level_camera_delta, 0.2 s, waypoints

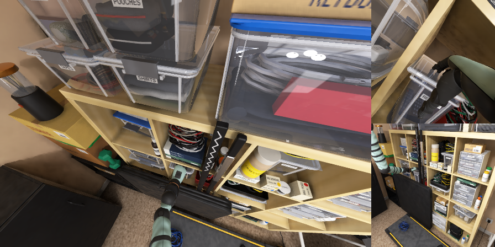R -38 842 311, 16 84 52, 26 -55 80, 96, tips 15 -12 123, 26 106 124, 5 107 125, -16 106 122, -40 102 103. Base. Camera 1372, 0 77 64, 100 0 0

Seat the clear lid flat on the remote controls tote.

R501504496500500500500t500500500i500500500m500499500r500500500 B500500500
